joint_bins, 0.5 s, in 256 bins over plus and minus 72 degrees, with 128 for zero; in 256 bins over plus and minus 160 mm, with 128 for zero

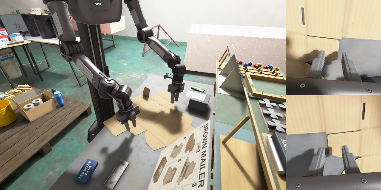R joints 19 6 -9 54 -31 -63 39, 528 -175 44, 8 10 -99, 4 99 10, 30. L joints 24 4 -5 47 -26 -63 24, 549 181 43, 6 -11 -99, 6 99 -10, 30. Torso joints 940. Base. Camera 951 -504 605, -59 58 -56, 70 71 0

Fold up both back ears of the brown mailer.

139 126 127 105 131 132 123 70 142 126 126 100 134 134 122 71 128 128 128 128
